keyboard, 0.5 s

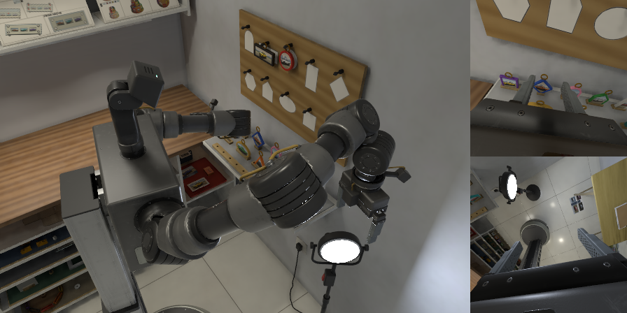R 271 691 591, 0 100 0, 37 0 -93, 110. L -24 976 1461, 78 34 52, 56 0 -83, 52. Base. Camera 1209, -2 63 77, 100 3 0

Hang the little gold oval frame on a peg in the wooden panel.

L> d5 f108 w3
